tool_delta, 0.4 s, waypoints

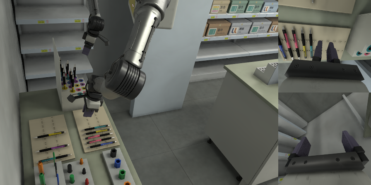R -229 728 1388, -31 95 0, -1 0 -100, 94. L -144 791 881, -26 97 1, -29 -9 95, 17. Base. Camera 871, 7 59 80, 99 -12 0

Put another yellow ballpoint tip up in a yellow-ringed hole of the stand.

R500500500 L489440509509443491500 B500500500
